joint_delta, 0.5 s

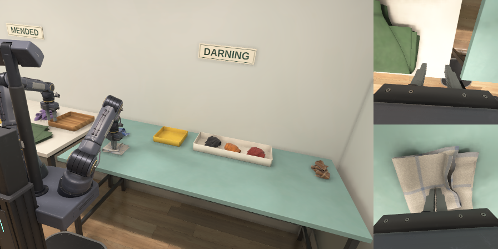R joints -14 54 3 81 -27 55 33, 538 -67 14, 0 1 -100, 1 -100 -1, 3. L joints 4 19 -10 86 -17 71 -8, 463 363 182, 0 0 -100, 0 -100 0, 40. Torso joints 458. Base. Camera -740 -907 861, 89 23 -40, 28 -96 8

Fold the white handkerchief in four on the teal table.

R514486497522498488490503 L500500500499500500500500 B500500500
